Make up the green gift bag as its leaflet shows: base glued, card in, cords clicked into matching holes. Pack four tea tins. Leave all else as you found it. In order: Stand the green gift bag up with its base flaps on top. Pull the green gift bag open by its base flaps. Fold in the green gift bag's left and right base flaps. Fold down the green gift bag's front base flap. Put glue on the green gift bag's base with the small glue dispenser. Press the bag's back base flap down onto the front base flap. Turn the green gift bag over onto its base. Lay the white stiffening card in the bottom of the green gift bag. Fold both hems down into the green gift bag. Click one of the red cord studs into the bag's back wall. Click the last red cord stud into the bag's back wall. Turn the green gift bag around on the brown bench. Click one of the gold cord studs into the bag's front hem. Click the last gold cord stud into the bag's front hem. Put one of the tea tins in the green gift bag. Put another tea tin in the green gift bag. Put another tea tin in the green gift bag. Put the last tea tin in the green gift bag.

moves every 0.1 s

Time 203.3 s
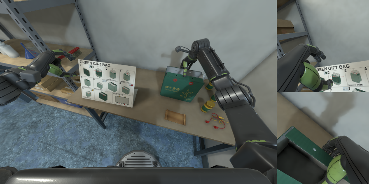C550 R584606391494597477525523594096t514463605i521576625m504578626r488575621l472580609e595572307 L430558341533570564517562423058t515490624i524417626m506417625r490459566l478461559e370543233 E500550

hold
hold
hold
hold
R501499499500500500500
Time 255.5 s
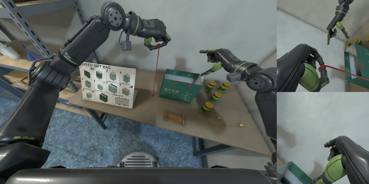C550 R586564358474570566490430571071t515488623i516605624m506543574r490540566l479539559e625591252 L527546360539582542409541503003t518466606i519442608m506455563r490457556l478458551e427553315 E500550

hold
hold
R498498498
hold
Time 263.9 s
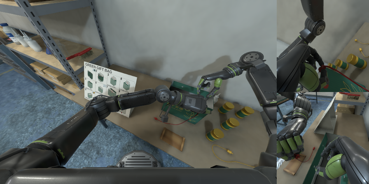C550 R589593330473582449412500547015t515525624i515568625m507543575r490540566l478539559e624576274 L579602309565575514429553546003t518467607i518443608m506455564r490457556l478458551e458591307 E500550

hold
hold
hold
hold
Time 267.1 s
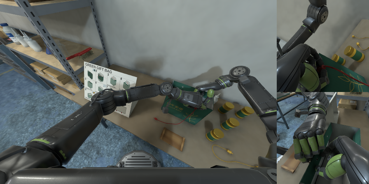C550 R587608326474582449412500547015t515525624i515568625m507543575r490540566l478539559e625580268 L584611320563577507430553548003t518467607i518443608m506455564r490457556l478458551e466583309 E500550

L501498504
L500499502
hold
hold
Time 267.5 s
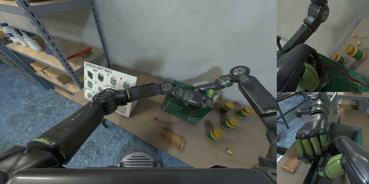C550 R587608326474582449412500547015t515525624i515568625m507543575r490540566l478539559e625580268 L585611321563577507430553548003t518467606i518442608m506455564r490457556l478458551e467583309 E500550

Ri500500501
hold
hold
hold
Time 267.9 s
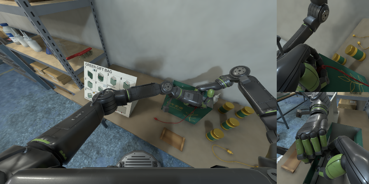C550 R587608326473582449412500547015t515525624i515568626m507543575r490540566l478539559e625580268 L585611321563577507430553548003t518467607i518443608m506455564r490457556l478458551e467583309 E500550

L500499501
R498499498 Le504496500
Ri500499499 L500499500502499499500t499496498l501500500
L499498500504498498500
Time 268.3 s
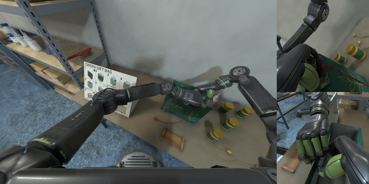C550 R587609326473582449412500547015t515525624i515568626m507543575r490540566l478539559e625580268 L585611322563577508430553548003t518467606i518443608m506455564r490457556l478458551e467582309 E500550

L499499499504498497500t499495497i501506497m500500499e497500501
L499499499504498497500t499494497
L499498499504498497500t499493496i502508496
L499498500504498497500t499492496
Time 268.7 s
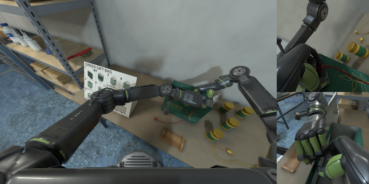C550 R587608326474582449412500547015t515525624i515568625m507543575r490540566l478539559e625580268 L585611322566574515430553549003t518466606i519443608m506455563r490457556l478458551e465582310 E500550

R499499497i501500500 L499498501503499498500t499491496i502509495
R498499496t500501500 L500499501
R498499496500500501500 L501499502
R497499496 L501499503
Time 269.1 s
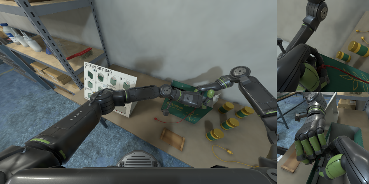C550 R587608326473582450412500547015t514526624i515568625m507543575r490540566l478539559e626580268 L585611322567572517431553549002t519466606i520442608m506455563r490457556l478458551e465583309 E500550

L501499504
R496499495t502500500
L500499504
hold
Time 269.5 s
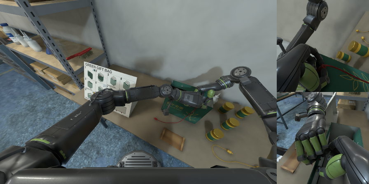C550 R587608326473582450412500548015t513526624i515568625m507543575r490540566l478539559e626580267 L586611322567572517431553549002t519466606i520442608m506455563r490457556l478458551e465583309 E500550

Rt503500500
Ri501499501
Rt504500500
Ri502500501 L500499505
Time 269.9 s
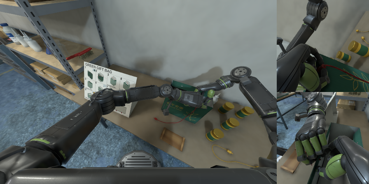C550 R587608326473582450412500548015t513526624i515567626m507543575r490540566l478539559e626580267 L585611322567572517431553549002t519466606i520442608m506455563r490457556l478458551e465583309 E500550

hold
R496499494499499500500t505501500 L501499505
R495500494 L501499506
hold
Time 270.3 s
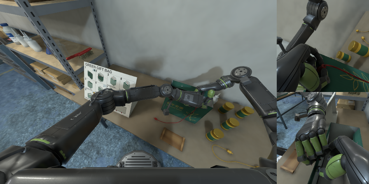C550 R587608326473583451412500548015t513525624i515567626m507543575r490540566l478539559e626580267 L586611322567572517431553549002t520466606i520442607m506455563r490457556l478458551e465583309 E500550

Rt506501500
Ri502501500
hold
Rt507501501 L500499505
R496499496 L499499502
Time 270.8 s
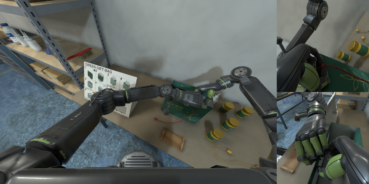C550 R587608326473583451412500548015t513526624i515567625m507543575r490540566l478539559e626580267 L586610322567572517431553549002t520466606i520442607m506455563r490457556l478458551e465583309 E500550

R497499498 L498499500
Rt507501500i502501500 L498499500500498499500
L499499501499496500500t499492496
L499499501499495500500
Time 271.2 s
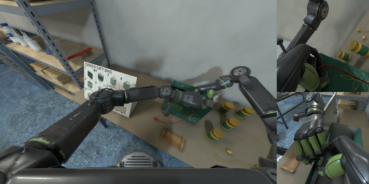C550 R587608326473582450412500547015t516526625i516568625m507543575r490540566l478539559e626580267 L585610322567572518429553547002t519466606i520442607m506455563r490457556l478458551e464582310 E500550

R498499497t504501499 L499499501499495500500
L500499502499495501500
Ri500500501 L500499502499495501500
R497499497t502501500i499500500 L500499503500496500500
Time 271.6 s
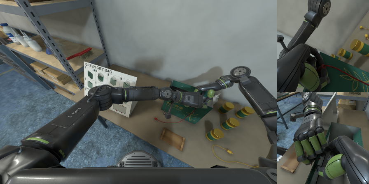C550 R587608326473582450412500547015t516526624i516568625m507543575r490540566l478539559e626580268 L585610322565573522426553541002t519466606i520442607m506455563r490457556l478458551e463578312 E500550

R496499496t500506499i500496499m500500499r500500499 L500499503
R496499495t501510498i501490497m500500497r500500497l501500497 L501498504
Rt501509498i501492498 L501498505
R497499495t502507499i501493499m500500497r500500497 L501498505
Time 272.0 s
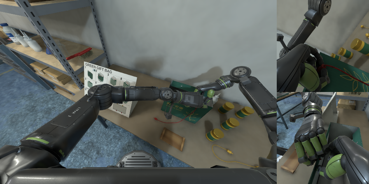C550 R587608326473582450412500548011t513528624i515566625m507543572r490540563l479539557e626580267 L586610322564573523425553540002t520466606i520443607m506455563r490457556l478458551e463577312 E500550

R496500494t503505499i501496499m500500497r500500497l501500498 L501498505
Rt503503500i501497500m500500497l500500498
Rt504501500i501498500m500500497r500501498 L500498505
Rt504500500i501499500l500501499
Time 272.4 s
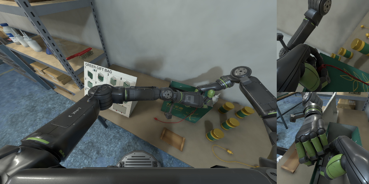C550 R587608326473583450412500548011t512529623i515566625m507544569r490540561l479539555e626580267 L586611322564573522425553540002t521466605i520443607m506455563r490457556l478458551e464577312 E500550

Rr500501500l500501500
Rt503499501m500500502r500500502l500500501
R496500497i501500500l500500502 L499498503
R497500498t503498501i500501500m499500503r500500503l500499502 L498498501
Rl500500502 L498498501502500499500
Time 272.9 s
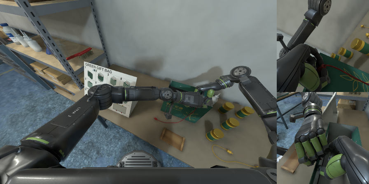C550 R587608326473582450412500548011t512529624i515566625m507543570r491541562l479540556e626580267 L585611322564573523425553540002t520466606i520443607m506455563r490457556l478458551e463577312 E500550

Rm500500502 L499498501503500498500
Rm500500502 L499498501504500498500
Rr500499501l501500501 L499498501505500497500
L500498501505500497500
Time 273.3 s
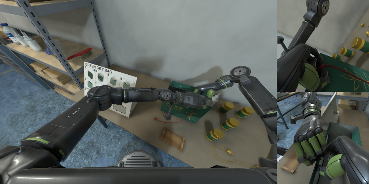C550 R587608326473582450412500547011t512529624i515566625m506543572r491541564l479540558e626580267 L585611322567570527427553543002t520466606i520443607m506455563r490457556l478458551e462579311 E500550

L500497501504500498500
L500497502
R497500496 L500497503
R497500495 L500497504501499499500
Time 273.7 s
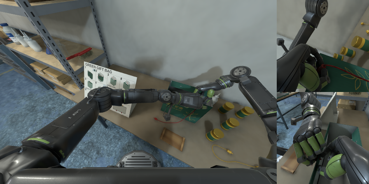C550 R587608326473582450412500548011t512529624i515566625m506543572r491540565l479540558e626580267 L585610323568568529428553545002t520466606i520443607m506455563r490457556l478458551e462581311 E500550

L501498505
R496500494 L501498506
hold
L501498506
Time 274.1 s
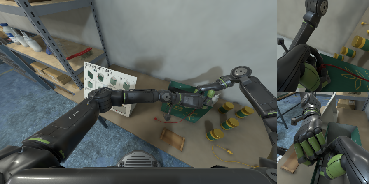C550 R587608326473583450412500548011t511529623i515567625m506543572r491540565l479540558e626580267 L586610323568567529428553545002t521466605i520443607m506455563r490457556l478458551e462581311 E500550

hold
hold
R496501496 L499498503
R497501497 L498498501500499500500
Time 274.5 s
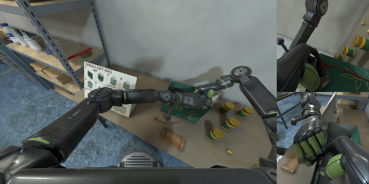C550 R587608326473582450412500548011t511529623i515567625m506543572r491540565l479540558e626580267 L586610323568567529428553545002t521466605i520443607m506455563r490457556l478458551e462581311 E500550

L499498500497499501500
R498500497m500500501 L500498501495498502500
L500498501494497503500
L500498502493497504500
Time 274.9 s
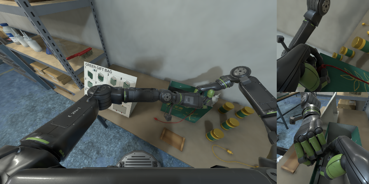C550 R587608326473582450412500547011t511529624i515567625m506543573r491540565l479540558e626580267 L586611322565571526426553540002t520466606i520443607m506455563r490457556l478458551e463576313 E500550

L500498502493497503500
L500498502494497503500
R497500497 L500498503496498502500
R497500496 Le503504498
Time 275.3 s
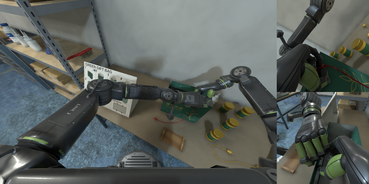C550 R587608326473582450412500547011t511529624i515567625m506543573r491540565l479540558e626580267 L586611322561576522422553533002t520466606i520443607m506455563r490457556l478458551e464571314 E500550

R496500495 L500498504
L501498505e503509497
R496500495 L501498506e503509497
R496501494 L501498507e504507497
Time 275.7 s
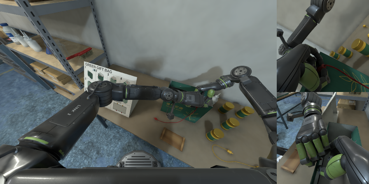C550 R587608326473582450412500548011t511529624i515566625m506543573r491540565l479540558e626580267 L586610323561576521422553533002t520466605i520443607m506455563r490457556l478458551e464573313 E500550

R496501494 Le504505497
hold
hold
hold
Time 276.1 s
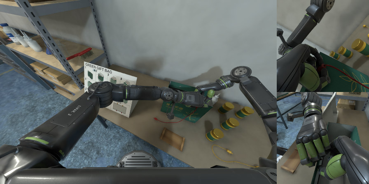C550 R587608326473583450412500548011t510529623i515567625m506543573r491540565l479540558e626580267 L586611323561576521422554533002t521466605i520443607m506455563r490457556l478458551e465574313 E500550

R496501496 L499498503
R497501498 L498498501501498500500e500498501
L498498501503498499500e501493502
L499498500505498498500
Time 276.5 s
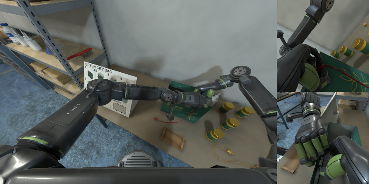C550 R587608326473582450412500547011t511529624i515567625m506543573r491540565l479540558e626580268 L586611323562575525422553533002t520466606i520443607m506455563r490457556l478458551e464571314 E500550

L500498499505497497500
L499498500506497497500
L499497500506498497500
L499497501505497498500
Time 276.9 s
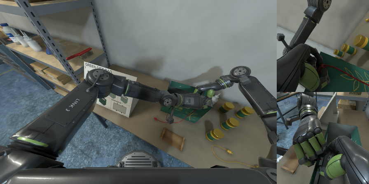C550 R587608326473582450412500547011t511529624i515567625m506543573r491540565l479540558e626580267 L585611322564570533423554535002t520466606i520443607m506455563r490457556l478458551e466561315 E500550

L499497503504498499500
R497500496 L500497504e499506499
R497501495 L500498505e496513499
R497501495 L500498505e498512499
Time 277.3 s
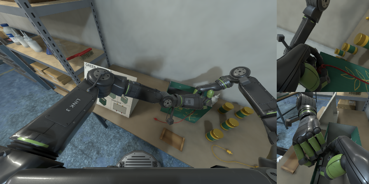C550 R587609326473582450412500548011t511529624i515567625m506543573r491540565l479540558e626580267 L586611323564569535423553535002t520466605i520442607m506455563r490457556l478458551e467560315 E500550

R497501494 L501498506
R497501494 L501497507
hold
hold
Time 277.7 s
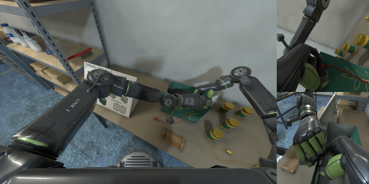C550 R587608326473583450412500548011t510529623i515567625m506543573r491540565l479540558e626580267 L586611323563569534423553536002t521466605i520442607m506455563r490457556l478458551e467561315 E500550

L503496503498502500500
L502496505496505501500
R495501495 L499497508495505502500
L497498509496504502500
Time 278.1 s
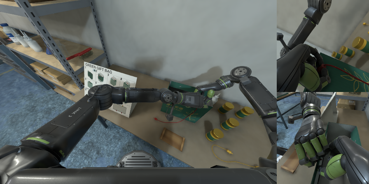C550 R587608326473583450412500548012t510528623i515567625m506543573r491540565l479540558e626580267 L586611323564573525424553538002t521466605i520443607m506455563r490457556l478458551e464577312 E500550

L498498507498503501500
hold
L500498506
hold
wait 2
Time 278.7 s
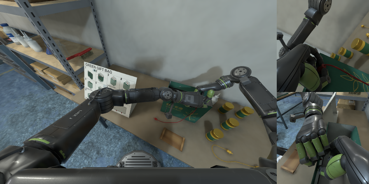C550 R587608326473583450412500548011t510529623i515567625m506543573r491540565l479540558e626580267 L586611323564574522425553539002t521466605i520443607m506455563r490457556l478458551e464582310 E500550

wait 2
L500498507
R496501493
L500498508
hold
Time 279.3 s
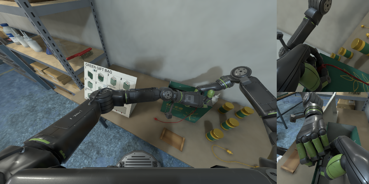C550 R587608326473583451412500548011t510529623i515568625m506543573r491540565l479540558e626580267 L586611323564574522425553539002t522466605i520443607m506455563r490457556l478458551e464582310 E500550

hold
R495501493
L500498508
L500498509
R495501492
hold
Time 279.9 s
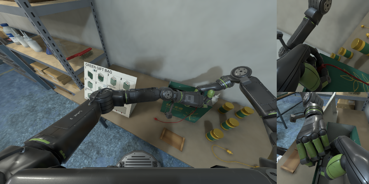C550 R587608326473583451412500548011t509529623i515568625m506543573r491540565l479540558e626580267 L586611323564574522425553540002t522466605i520443606m506455563r490457556l478458551e464582310 E500550

hold
hold
L500497510
hold
R495502492 L501498510
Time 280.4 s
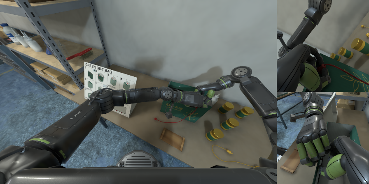C550 R587608326473583451412500548011t509530623i515568625m506543573r491540565l479540558e626580266 L586611323564574522425553540002t522466605i520443606m506455563r490457556l478458551e464582310 E500550

L501498510
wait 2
R494502491
Rt506497501 L500498511
hold
